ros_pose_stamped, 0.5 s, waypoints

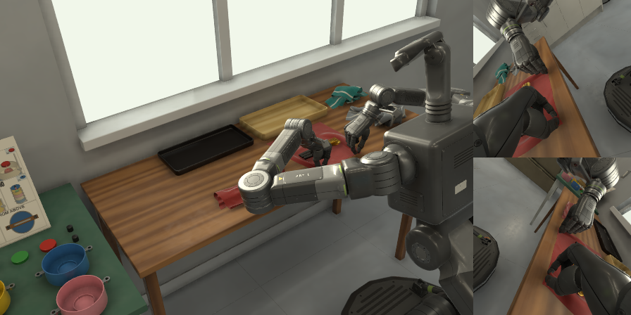R 409 -76 14, 0 1 -100, 12 99 1, 0, tips 15 40 123, 16 55 124, 7 44 64, -10 42 57, -22 41 52. L 416 96 14, 0 -1 -100, -11 99 -1, 0, tips 16 -39 123, 16 -54 124, 6 -44 65, -10 -42 57, -22 -41 53. Base. Camera -529 1038 937, 71 -44 -55, -56 -82 -6
right_pose: {position: {x: 0.4088, y: -0.0760, z: 0.0140}, orientation: {x: -0.062, y: -0.998, z: -0.003, w: 0.000}}
right_gripper: {position: 0.0000}
right_thumb: {thumb_x: 0.0151, thumb_y: 0.0398, thumb_z: 0.1233}
right_index: {index_x: 0.0164, index_y: 0.0548, index_z: 0.1240}
right_middle: {middle_x: 0.0065, middle_y: 0.0442, middle_z: 0.0645}
right_ring: {ring_x: -0.0101, ring_y: 0.0422, ring_z: 0.0575}
right_little: {little_x: -0.0218, little_y: 0.0412, little_z: 0.0522}
left_pose: {position: {x: 0.4156, y: 0.0955, z: 0.0138}, orientation: {x: 0.056, y: -0.998, z: 0.004, w: 0.001}}
left_gripper: {position: 0.0000}
left_thumb: {thumb_x: 0.0157, thumb_y: -0.0393, thumb_z: 0.1230}
left_index: {index_x: 0.0164, index_y: -0.0541, index_z: 0.1241}
left_middle: {middle_x: 0.0064, middle_y: -0.0441, middle_z: 0.0646}
left_ring: {ring_x: -0.0102, ring_y: -0.0421, ring_z: 0.0575}
left_little: {little_x: -0.0221, little_y: -0.0414, little_z: 0.0526}
base: {forward: 0.0000, left: 0.0000, turn_left: 0.000}

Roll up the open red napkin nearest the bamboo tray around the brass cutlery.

right_pose: {position: {x: 0.4128, y: -0.0764, z: 0.0262}, orientation: {x: -0.062, y: -0.998, z: -0.002, w: 0.008}}
right_thumb: {thumb_x: 0.0161, thumb_y: 0.0453, thumb_z: 0.1217}
right_index: {index_x: 0.0175, index_y: 0.0494, index_z: 0.1220}
right_middle: {middle_x: 0.0065, middle_y: 0.0452, middle_z: 0.0635}
right_ring: {ring_x: -0.0101, ring_y: 0.0432, ring_z: 0.0565}
right_little: {little_x: -0.0218, little_y: 0.0412, little_z: 0.0512}
left_pose: {position: {x: 0.4194, y: 0.0953, z: 0.0258}, orientation: {x: 0.056, y: -0.998, z: 0.000, w: 0.010}}
left_thumb: {thumb_x: 0.0157, thumb_y: -0.0460, thumb_z: 0.1210}
left_index: {index_x: 0.0176, index_y: -0.0487, index_z: 0.1222}
left_middle: {middle_x: 0.0064, middle_y: -0.0446, middle_z: 0.0641}
left_ring: {ring_x: -0.0102, ring_y: -0.0431, ring_z: 0.0565}
left_little: {little_x: -0.0211, little_y: -0.0414, little_z: 0.0516}
